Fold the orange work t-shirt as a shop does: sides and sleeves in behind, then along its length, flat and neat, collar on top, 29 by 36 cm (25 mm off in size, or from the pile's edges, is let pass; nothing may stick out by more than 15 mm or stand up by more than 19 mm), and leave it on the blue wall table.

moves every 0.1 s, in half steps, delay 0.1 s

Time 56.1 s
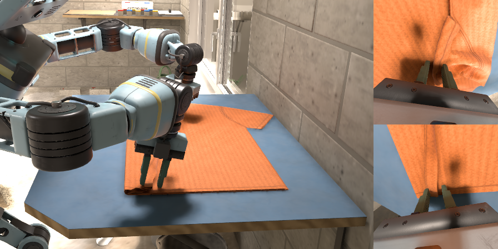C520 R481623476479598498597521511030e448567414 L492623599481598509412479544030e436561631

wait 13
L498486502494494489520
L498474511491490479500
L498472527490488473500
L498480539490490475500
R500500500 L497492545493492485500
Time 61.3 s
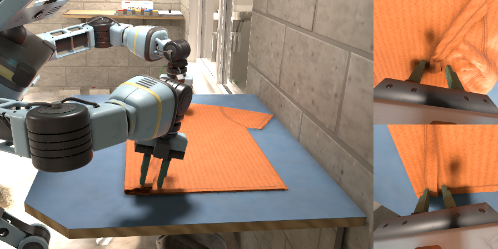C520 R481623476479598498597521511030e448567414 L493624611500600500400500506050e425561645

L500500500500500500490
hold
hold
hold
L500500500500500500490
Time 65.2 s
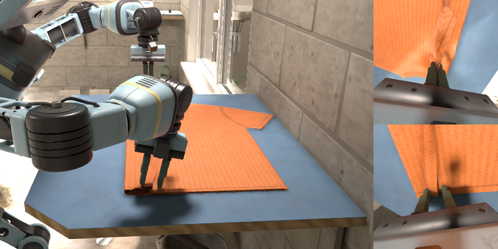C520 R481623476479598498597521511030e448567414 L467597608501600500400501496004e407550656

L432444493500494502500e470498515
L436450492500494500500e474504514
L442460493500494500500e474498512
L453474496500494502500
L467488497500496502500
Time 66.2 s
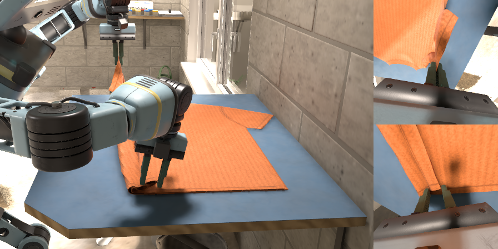C520 R481623476479598498597521511030e448567414 L445582605500600500401500488004e397548661

L500500500
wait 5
R497498505500500488514
R493494509502500477500
R494496513504500473500
R494502513504500473500
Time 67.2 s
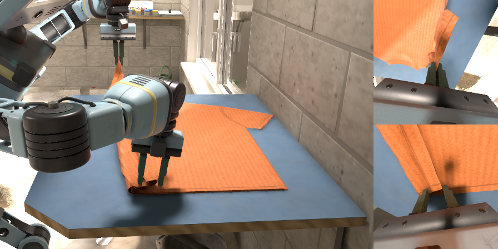C520 R480623477487599498598513512043e447567412 L445582605500600500401500488004e397548661

R495510509501500484500
R498514502
hold
R502504500
R500500500500500500490
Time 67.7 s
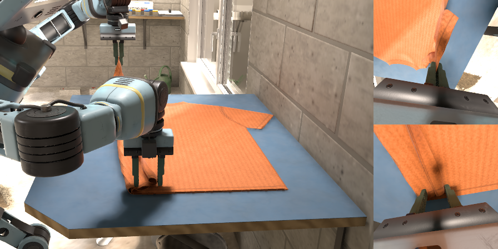C520 R479625479500600499599500512044e445567410 L445582605500600500401500488004e397548661

hold
hold
R500500500500500500497
hold
hold
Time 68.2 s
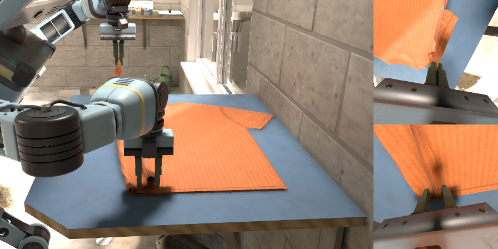C520 R479625479500600499599500512031e445567410 L445582605500600500401500488004e397548661

R500500500500500500490
hold
hold
hold
R500500500500500500490
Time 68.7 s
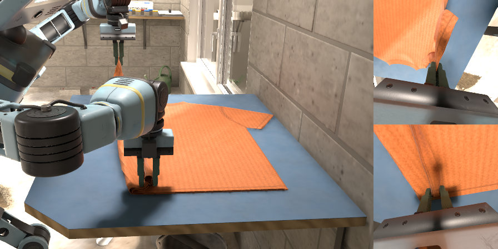C520 R479625479500600499599500512021e445567410 L445582605500600500401500488004e397548661

hold
R500500500500500500497
hold
hold
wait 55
R498494498502500500500 L490512487
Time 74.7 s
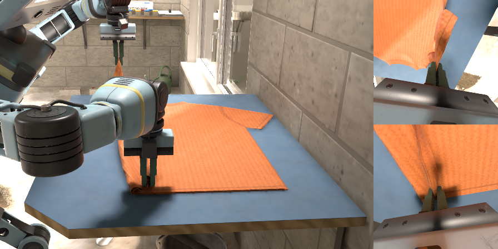C520 R479625479500600499599500512008e445567410 L445582605500600500401500488004e397548661

R495488495502500498500 L480524475498500500500
R492484491 L469532473
R490484489500500500495 L464536477
R489486492 L461538486
R485488492 L460540492e490534514
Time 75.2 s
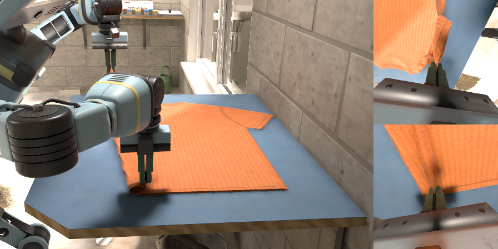C520 R477621477501600500599499512004e444566408 L438589600500600500401500489004e396550662

R482490491 L459544497
R484490490 L459546499
R487492492 L464538500
R489494496 L472530501
R493498497 L484518501
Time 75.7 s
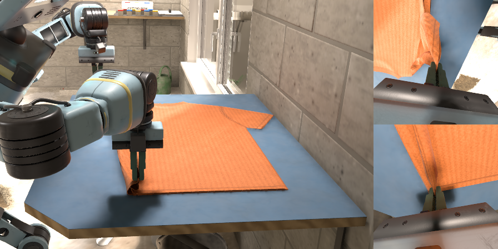C520 R473619475500600500599500512004e441566405 L428600599500600499401500489004e391557665

hold
R500500500
hold
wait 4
R500500498 L524496508502506502500
L549494516502510502500
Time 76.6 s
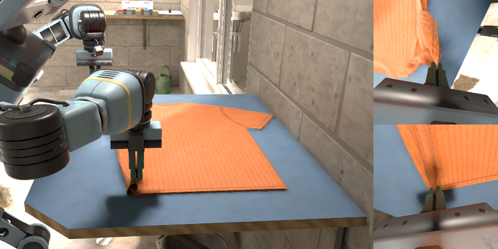C520 R473618475500600500599500512004e441565405 L427601599500600499401500489004e390559666

L564494518502512502500
L566496518500512502500
L568498517500514502500e530496487
R502502500498500502500 L567504515501514504500e534494484
R504502499499500504500 L569510515501512504500e538496482
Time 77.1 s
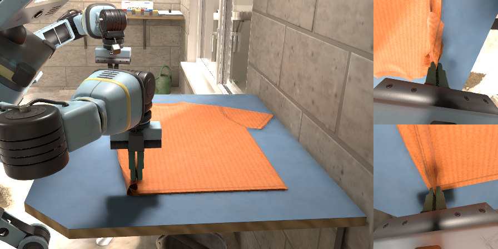C520 R473618475500600500599500512004e440566405 L442600604498600500400498500004e397558663

R508504501499500508500 L569516513501512506500
R508506501500500510500 L569520513501514506500
R508506501498500511500 L567524513501514508500
R508506501497500509500 L567526511501512508500
R511506502499500508500 L568528509501512508500
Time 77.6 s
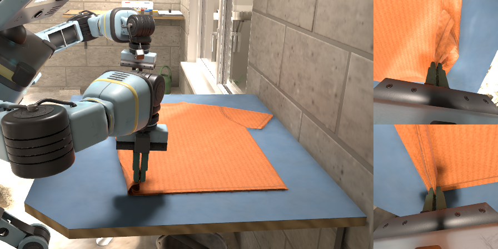C520 R474619475493600499599507511004e443566407 L461605608491600502401491512004e409559657

R510506500500500510500 L568528509502514510500e552502461
R508504501500500510500 L568528509502514512500
R508504501500500510500 L568528509502512512500
R511504502498500511500e510498513 L568530509504512512500
R511506502498500511500e513494518 L564530508504514513500
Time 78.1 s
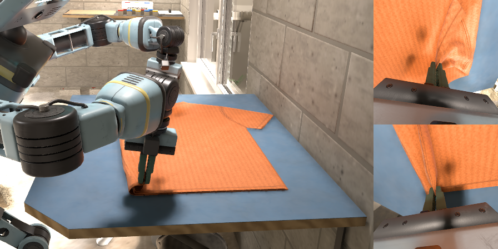C520 R477621475484599499598516511004e446567410 L479612610481598504405481523004e423561647

R510506500497500509500 L558528507504514513500
R508506501499500508500 L551526504506514513500
R508504501500500510500 L541522503507512515500
L525512502506508509500
R502502500 L509504503
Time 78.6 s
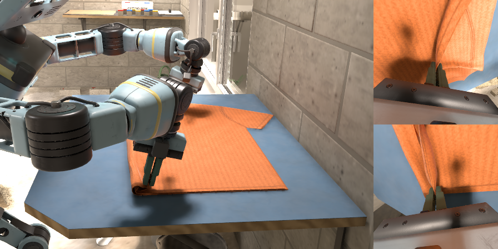C520 R479622475475597497596525511004e449567414 L494619612469594511412467533004e438565629

hold
hold
R500500500
hold
hold
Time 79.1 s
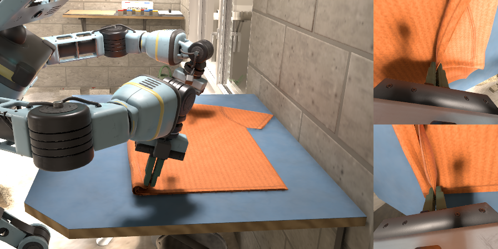C520 R480623475474597497596526511004e449567415 L495620613468594513412466534004e439565627

R483492495502500488500 L502500500
R466484489504500473500 L502502500
R455478487504500465500 L502502500
R453480487503500467500 L502504500
R454486489503500479500 L504506499
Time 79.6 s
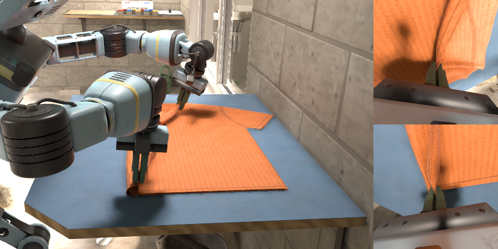C520 R472619473494600499599506511004e442566407 L496620612468594513412466534004e439566626

R456490491
R462494490 L504502501
R472500492499500504500 L504504501
R496506499498500511500
R518510501497500519500 L502504500
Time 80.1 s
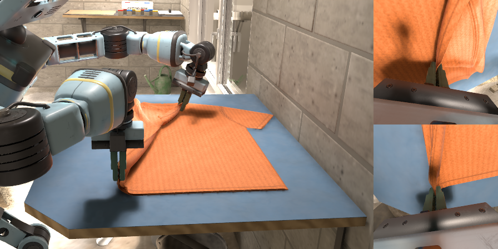C520 R463617471499600500599501512004e435565400 L497621613468594513412466534004e440566625

R533514505496500527500 L504504501
R537520504497500531500e539500540 L504504501
R537522504497500529500e540502544 L504504499
R533518505496500525500
R525514504497500521500 L502502500
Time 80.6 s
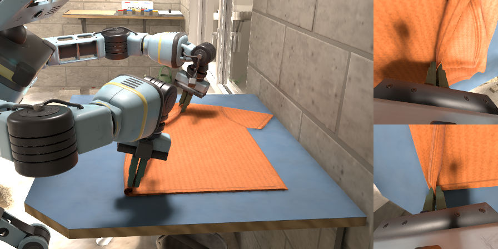C520 R472622472474596497596526511004e444566408 L498622613468594513412466534004e440567624

R518508501498500512500 L502502502
R510504500
L500500500
hold
hold
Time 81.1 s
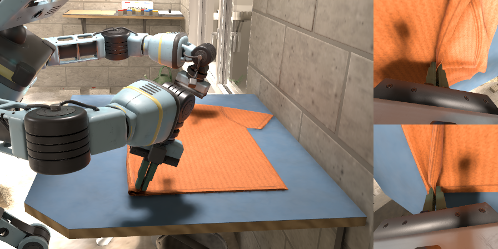C520 R475624473466594496593534511004e448568413 L498622613468594513412466534004e441567624

L508502501498500498500
L514502500497500496500
L516502499497500494500
R500500500500500502500 L516502499497500494500
L516502499497500494500
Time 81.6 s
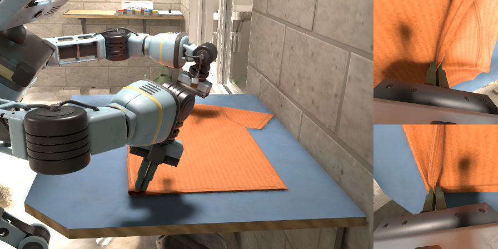C520 R475624473466594496594534511004e448568413 L501623613471595511411469534004e441567623

L514502500497500494500
L508502501
hold
hold
hold
R500498500500498500514 L500498500500500500515
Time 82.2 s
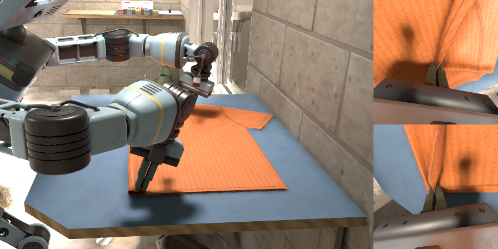C520 R475624473466594496593534511004e448568413 L503623613474596510411472535004e442568622

R502498500500498498524 L502498500500500498525
R509498503501500494500 L508498499499500494500
R517498503502500489500 L512498496496500490500
R521500505502500486500 L515498493496500488500
R523500504501500484500 L517498493496500487500
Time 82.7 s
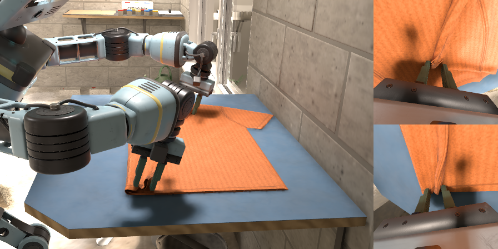C520 R477623473471596497595529512028e448568413 L505623612479597508409477535029e441567623

R531500505503500479500 L523498490493500483500
R538498508502500477500 L527498490491500481500
R542498509502500486500 L529500489494500487500
R542498511501500494500 L530502487
R544500509 L532502487
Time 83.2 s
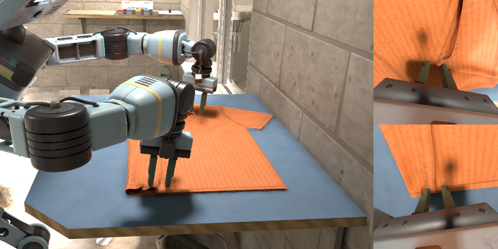C520 R487623475486599498598514512028e448567414 L511622610492600503407491536029e440567625

R540500508 L528500487
R525500504 L515500493
R509500503
L500500500
hold
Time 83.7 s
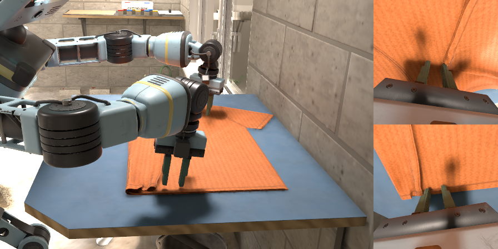C520 R493623476486599498598514512028e451567419 L516622608492600503407491536029e444568615

hold
hold
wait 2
R491484497503502491492 L500476500500500500516
R481470495503502481478 L502454502500502498500
R456470491503500479500e466480455 L507456505503506493500
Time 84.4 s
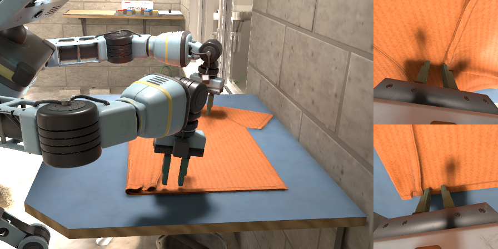C520 R493622476489599499599511512020e450567417 L516621608492600503407491536038e444567615

R431484489502500486500e462488453 L514474512509510491500
R425498490e465498457 L521484515511512490500
R436510492500500498500e473502468 L522482513510512488500
R457522495 L520486513510512488500
R479526497 L519484515510512488500
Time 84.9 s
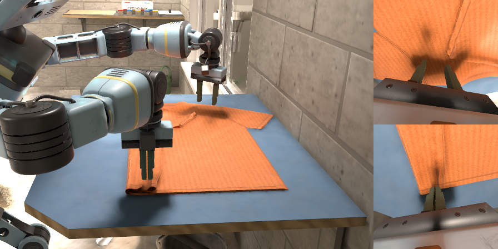C520 R477618474501600500599499511003e441565406 L520613610500599510410496544045e444563615

R494526499 L521484515510512488500
R500522500 L520484513510512488500
R500514500
L503496504502502498500
hold
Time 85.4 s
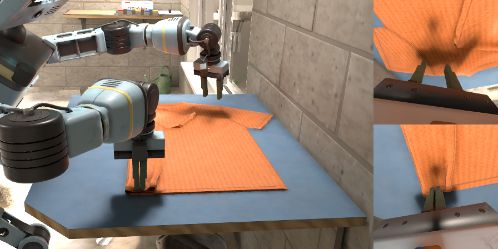C520 R475624474500600500599500512003e441567405 L525609613511598518415500552045e443561617

L500500500
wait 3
R500502500
hold
R500504500
R500502500500500500510
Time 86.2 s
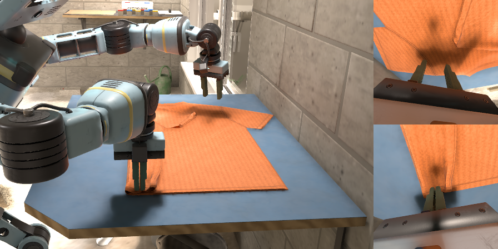C520 R475625474500600500599500512003e441567405 L525609614511598518415500552045e443561617

R504502501
R509502503500500500510
R511502502
R510502500500500500509
R510500500
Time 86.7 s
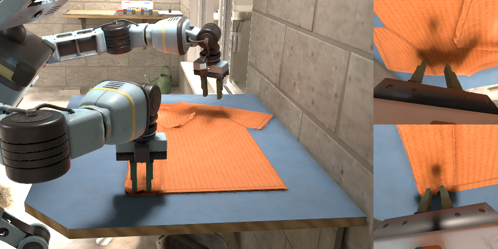C520 R476625474500600500599500512021e441568406 L525609614511598518415500552045e443561617

R510502500500500500509
R511502502
R511502502500500500509
R511500502
R510502500
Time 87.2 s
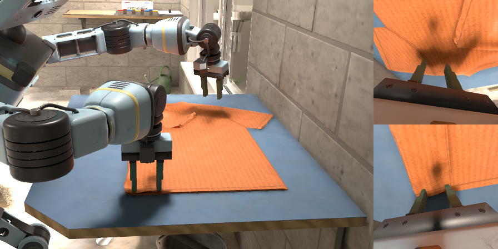C520 R479625474500600500599500512048e443568407 L525609614511598518415500552045e443561617

hold
hold
hold
hold
R502480500
R504460501502500500493
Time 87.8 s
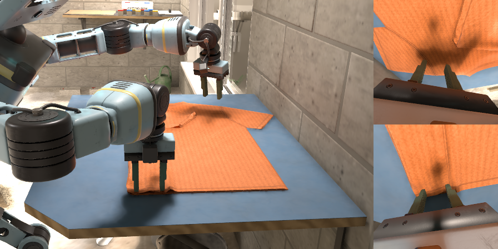C520 R480625475500600500599500512048e443568407 L525609614511598518415500552045e443561617

R521448505
R538446508500500500500
R559456515
R574472520
R585486523e537486555
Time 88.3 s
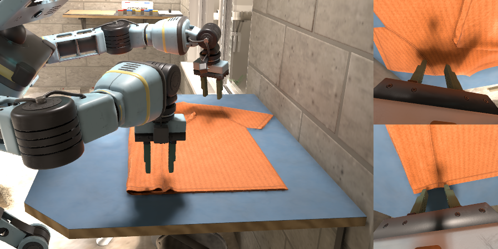C520 R488613476500600501599500511041e446564412 L525609614511598518415500552045e443561617

R589496522
R592504519
R590510518
R583512515
R571512513
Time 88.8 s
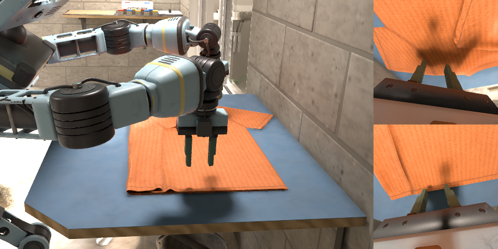C520 R511612481499600500599501511041e456563428 L525609614511598518415500552045e443561617

R541508505
R514504502
hold
hold
B501500500
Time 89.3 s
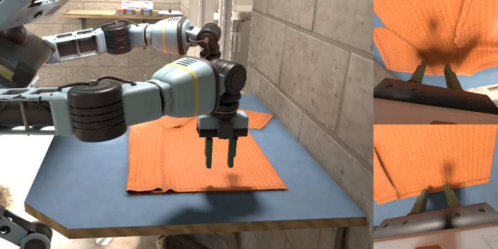C520 R521614483500600500599500512041e459564437 L525609613511598518415500552045e443561617

B510499500
B525497500
B538495500
B545495500
B541496500
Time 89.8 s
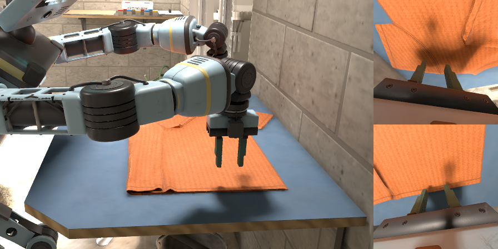C520 R530614483500600500599500512041e468564437 L533609613511598518415500552045e452561617

B529497500
hold
hold
hold
hold
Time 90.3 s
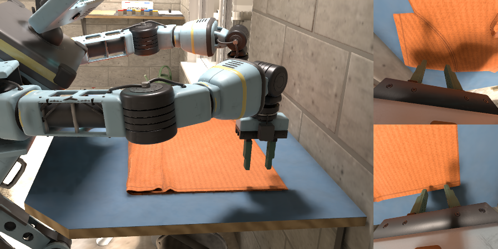C520 R543614483500600500599500511041e481564437 L547609614511598518415500552045e465561617

hold
hold
hold
hold
hold
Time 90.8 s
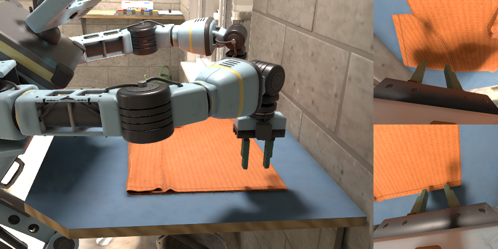C520 R542614483500600500599500511041e481564437 L546609614511598518415500552045e464561617

R512506500 L521508507511506492500
R524510500 L543516513520512485500
R531514501 L553520516523514482500
R531514501 L555518517523512482500
R529514501 L555516517523512480500
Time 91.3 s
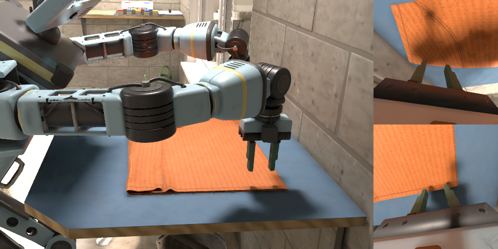C520 R546616483500600500599500511041e482565441 L553612616521594528419501558045e466563613

R528514499 L553518516525514480500
R529514501 L553518516525514480500
R529514501 L549518514523512482500
R518516499 L532522511515508490500
R506518499 L517524503
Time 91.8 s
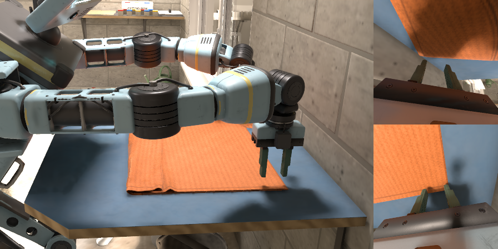C520 R554620483500600500599500512041e484567451 L567616620540580544426500568045e469569605

R500520500 L509526503
R500520500 L506526501
R500512500 L504518501
hold
hold
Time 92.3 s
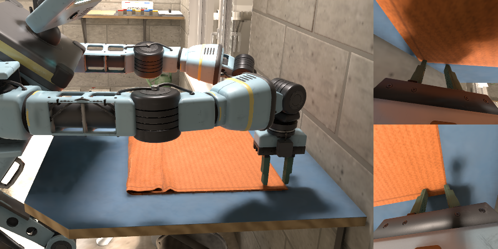C520 R555624483500600500599500512041e485570451 L570622621542579545428500569045e470575598

hold
hold
R500504500 L498504498
R498512500 L497510494
R498514500 L497512496
R500512498 L500512498
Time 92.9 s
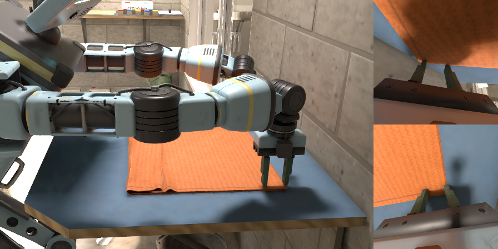C520 R555625483500600500599500512041e485570451 L570623621542579545427500569045e470575599

R500508498 L500508502
R500508500 L500510502
hold
R502508500
hold
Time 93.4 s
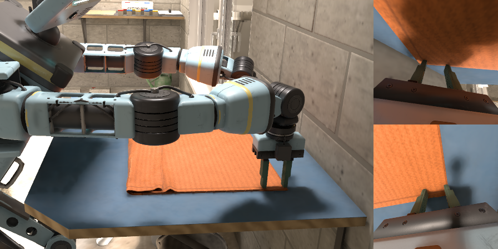C520 R554627483500600500599500512041e485571451 L570624621543579545427500569045e470575599

hold
hold
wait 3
R500508500500500500494 L500508502500500500493
R498508500 L499508504
R498508500500500500490 L497508507498500500490
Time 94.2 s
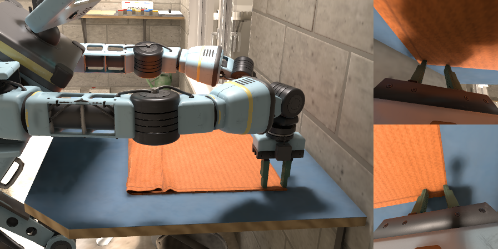C520 R554627483500600500599500511036e485571451 L570624621543578545428500569045e470575599

R498508500500500500495 L497510507
R498508498500500500496 L497510507500500502490
R498508498 L495508507
R498508498500500500494 L497510505498500500490
R498506498 L497510507498498500490
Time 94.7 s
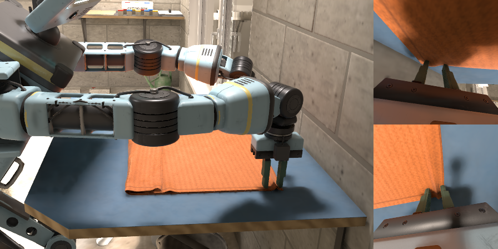C520 R553627483500600500599500512021e484571449 L569624622543578545428500569029e469574603

R498508500500500500495 L497510505498500502490
R498508500 L495510505500500502500
R498508500500500500494 L495510505500500500494
R496508499 L495510507
R496508499500500500497 L497510507498500502497
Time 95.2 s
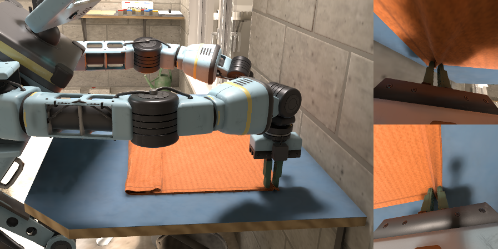C520 R552627483500600500599500512010e484571448 L568624623543578545428501569010e468573607

R496508499 L495510507
L495510507
R496508499 L495510509
hold
L497510507
